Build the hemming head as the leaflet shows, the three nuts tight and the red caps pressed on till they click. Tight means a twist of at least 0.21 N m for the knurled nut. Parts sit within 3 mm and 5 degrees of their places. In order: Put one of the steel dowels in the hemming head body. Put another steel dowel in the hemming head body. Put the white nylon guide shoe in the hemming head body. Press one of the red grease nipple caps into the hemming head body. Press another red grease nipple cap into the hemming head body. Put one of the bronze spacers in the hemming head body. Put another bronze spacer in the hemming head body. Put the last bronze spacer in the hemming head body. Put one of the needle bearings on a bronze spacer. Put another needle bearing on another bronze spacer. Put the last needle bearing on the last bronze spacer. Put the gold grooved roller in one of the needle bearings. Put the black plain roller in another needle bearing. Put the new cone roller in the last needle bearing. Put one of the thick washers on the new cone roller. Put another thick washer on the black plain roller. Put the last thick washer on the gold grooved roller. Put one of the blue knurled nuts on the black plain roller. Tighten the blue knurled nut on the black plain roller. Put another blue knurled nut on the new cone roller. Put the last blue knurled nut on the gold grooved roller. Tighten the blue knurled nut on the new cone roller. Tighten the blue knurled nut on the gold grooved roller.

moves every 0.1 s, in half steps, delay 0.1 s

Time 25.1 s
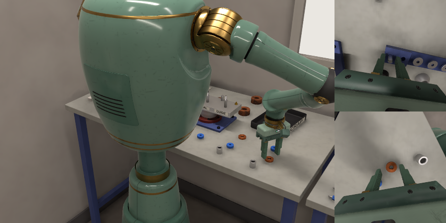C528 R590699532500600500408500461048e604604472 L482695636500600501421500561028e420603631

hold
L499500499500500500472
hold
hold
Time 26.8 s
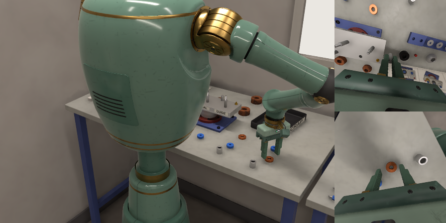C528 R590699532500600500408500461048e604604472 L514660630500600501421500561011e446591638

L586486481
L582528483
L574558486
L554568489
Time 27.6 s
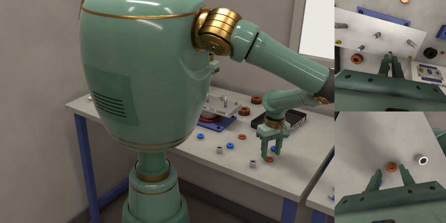C528 R590699532500600500408500461048e604604472 L539671626500600501421499561011e469599629

hold
hold
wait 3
L497506500
L497512500
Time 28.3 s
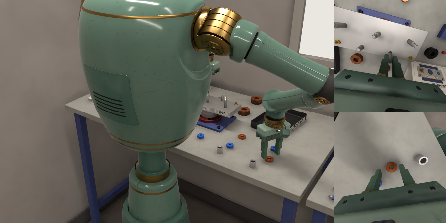C528 R590699532500600500408500461048e604604472 L539671626500600501421500561011e468600629

L499512499
L499508499500504500500
L499508499500516500500
L500508500500528500500
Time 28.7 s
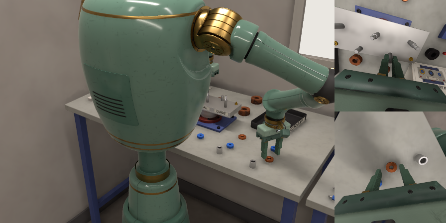C528 R590699532500600500408500461048e604604472 L538674626500600501422500563011e469601628

L500506500500522500500
hold
hold
L499508499
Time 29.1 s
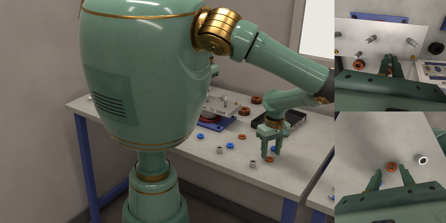C528 R590699532500600500408500461048e604604472 L539675626500600501431500572011e469602628

L499518499
L500516500
L499510501500500500515
L499504499500500500511
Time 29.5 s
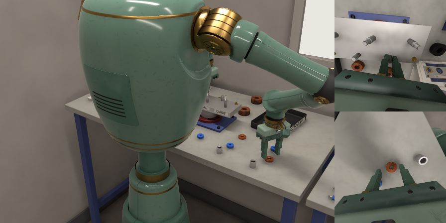C528 R590699532500600500408500461048e604604472 L539678626500600501431500572011e469603627

L499502499
hold
L499494501500500500516
L497468503
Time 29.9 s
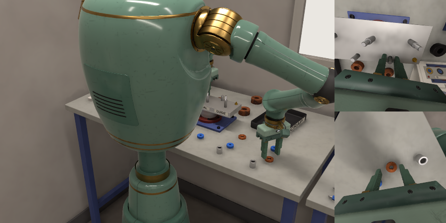C528 R590699532500600500408500461048e604604472 L538679625500600501431500572022e469603627

L490440504
L460434517500498500500
L429440531500496500500
L410454540499494501500
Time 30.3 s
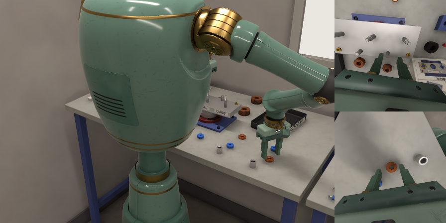C528 R590699532500600500408500461048e604604472 L533667628501600501430500571038e459596634

L403470541499494501500
L401494543499494501500
L403516544500494503500
L401526543500494503500
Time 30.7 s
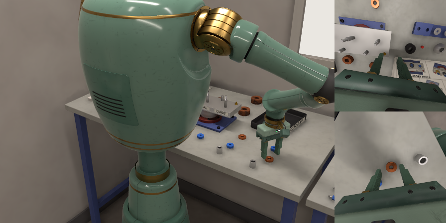C528 R590699532500600500408500461048e604604472 L512663637500600501427500568038e439593637

L401528543
L401528543500496500500
L401528543500494500500
L401528543500494500500
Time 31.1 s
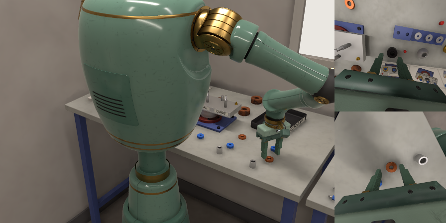C528 R590699532500600500408500461048e604604472 L490669646500600501424500566038e420593635

L403528544500494500500
L404528543500494500500
L403528544501494501500
L403528544501496501500
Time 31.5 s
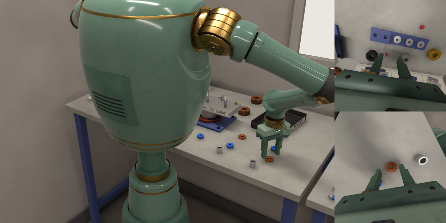C528 R590699532500600500408500461048e604604472 L469675655500600500422500562038e406591630

L404528543500496500500
L403526541500494500500
L401526543500494500500
L404528543500494500500
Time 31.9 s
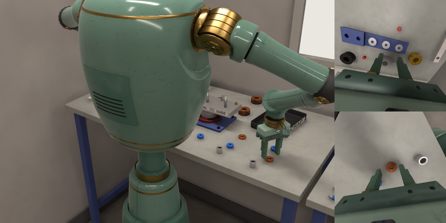C528 R590699532500600500408500461048e604604472 L448681664500600500419500559038e397589626

L404528543501494501500
L404528543501494501500e491496494
L401526543500494500500
L403526544500496500500
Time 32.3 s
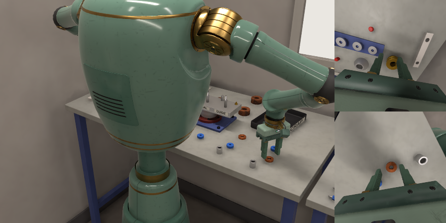C528 R590698532500600500408500461048e604604472 L429687671500600500417500556038e395589624

L405528541501496501500
L421530534501496501500
L443530523
L470520513501498501500
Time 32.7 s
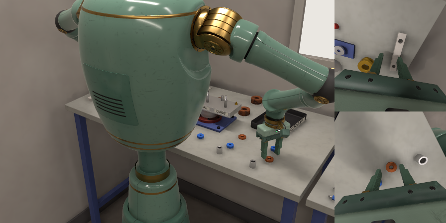C528 R590698532500600500408500461048e604604472 L407694680500600500415500553038e399595624

hold
L500500500
L500498497500500500500
hold
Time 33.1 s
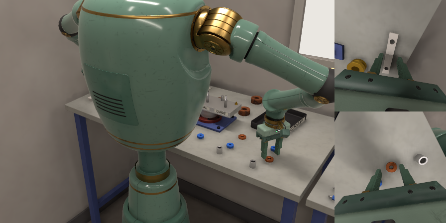C528 R590699532500600500408500461048e604604472 L405696682499600500415499552038e400596624

L500500500
hold
hold
L504520501500498500500
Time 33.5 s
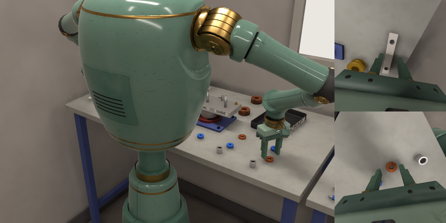C528 R590699532500600500408500461048e604604472 L405696682499600500415499552038e400596624

L507538501500494500500
L506532500
L501514501
L500504500
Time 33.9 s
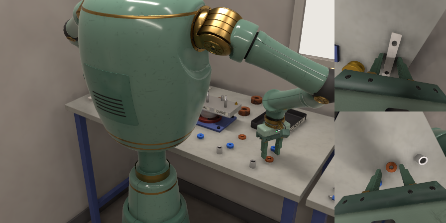C528 R590699532500600500408500461048e604604472 L406701682500600500413500550038e404602625

hold
hold
L500500500500500500462
hold
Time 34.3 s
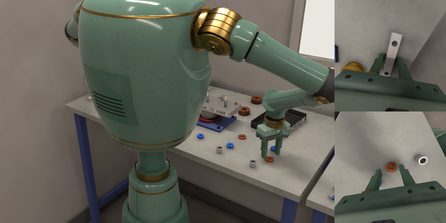C528 R590699532500600500408500461048e604604472 L406702682499600500413499550033e405602625

hold
hold
L507486496500502500500
L523462489500508500500
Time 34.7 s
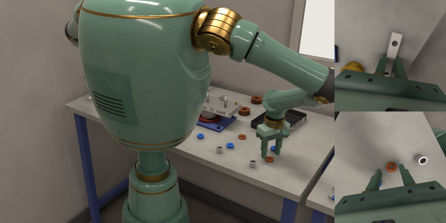C528 R590699532500600500408500461048e604604472 L407701682499600500414499551021e404601625

L544446479500516500500
L568442469499524499500
L585448460499528499500
L592460456499532499500
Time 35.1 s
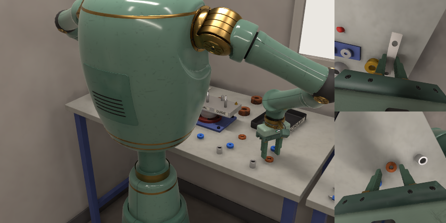C528 R590699532500600500408500461048e604604472 L420690676499600501423499564021e396590624

L595468456500534500500
L595470456500532500500
L595470456499532499500e516494513
L595470456499534499500e523496517
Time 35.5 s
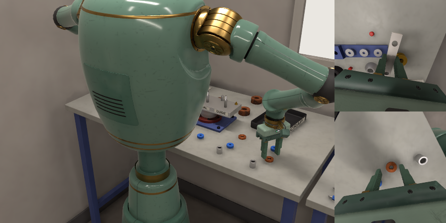C528 R590699532500600500408500461048e604604472 L440683666500600501441499581021e396588625

L595470456500534500500
L593470455499532501500
L593470455497532500500
L595470456499532499500
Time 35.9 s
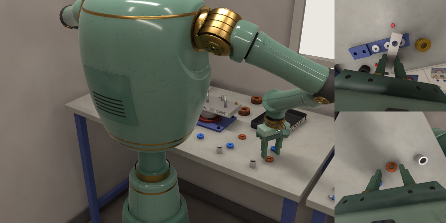C528 R590698532500600500408500461048e604604472 L461677657499600500463499593021e403589629

L593472455500532500500
L593470455500532500500
L593470455500532500500
L595470456500532500500
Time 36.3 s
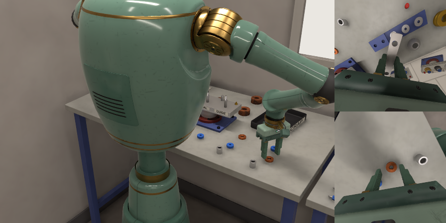C528 R590699532500600500408500461048e604604472 L482670648499600501486499599021e415592634

L595470456500534500500
L592470456499534499500
L592470456499532499500
L592472456500532500500
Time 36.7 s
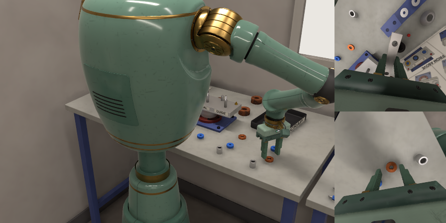C528 R590699532500600500408500461048e604604472 L503664639500600500512500599021e432593637

L593472455501532499500
L595474453501532499500
L593486455500532500500
L593502455500534500500
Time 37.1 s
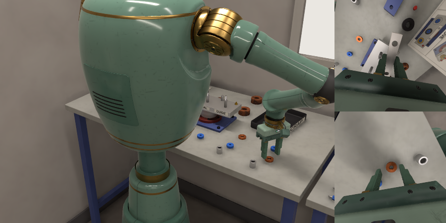C528 R590699532500600500408500461048e604604472 L523659630499600501536500593021e453593636

L592520456501532499500
L589536456500530497500
L576546463500526497500
L558546473501522499500
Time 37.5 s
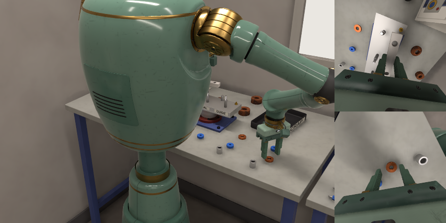C528 R590699532500600500408500461048e604604472 L543666621499600500556500583021e472599628

L535534482501514499500
L514516491
hold
L499500501
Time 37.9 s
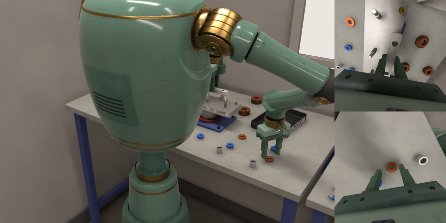C528 R590699532500600500408500461048e604604472 L548671619500600501561499579021e477602624

hold
hold
hold
L497504500
L499510501
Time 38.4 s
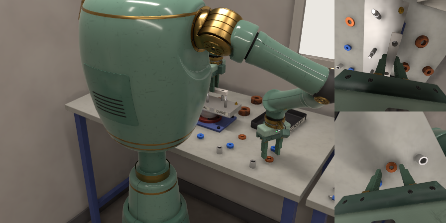C528 R590699532500600500408500461048e604604472 L548671619500600501561499579021e477602624

L500512500
L500510500
L499508499
L499508499
